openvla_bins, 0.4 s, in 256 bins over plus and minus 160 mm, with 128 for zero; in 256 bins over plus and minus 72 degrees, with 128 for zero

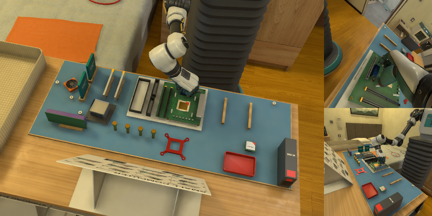R 96 -65 1333, -4 54 84, 98 18 -7, 21, tips 16 22 124, 16 71 125, 6 45 62, -10 43 56, -22 42 51. Base. Camera 1113, 5 -55 -83

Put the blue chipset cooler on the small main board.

128 128 128 128 128 128 93 127 115 129 127 141 129 128 127 132 128 126 131 128 127 130 128 128 128
